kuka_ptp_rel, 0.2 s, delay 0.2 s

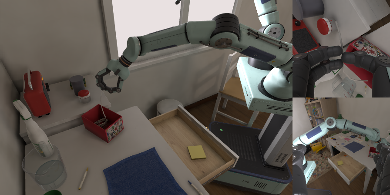R joints -2 20 -7 86 20 114 -47, 547 -87 644, -13 97 -21, 98 10 -16, 152, tips 0 -92 177, 15 90 178, -15 90 178. L joints 14 56 16 58 123 -43 -131, 915 400 284, 61 24 -76, -77 -7 -64, 0, tips 0 12 158, 15 -7 160, -15 -7 160. Torso joints 461. Camera 491 1065 787, 23 -77 -60, -96 -27 -2

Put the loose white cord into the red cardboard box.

L: PTP_REL {A1 2.17, A2 1.44, A3 0.74, A4 -1.42, A5 -0.53, A6 1.43, A7 -2.16}
L: SET_thumb({thumb_x 0.0, thumb_y -1.1, thumb_z 0.1})
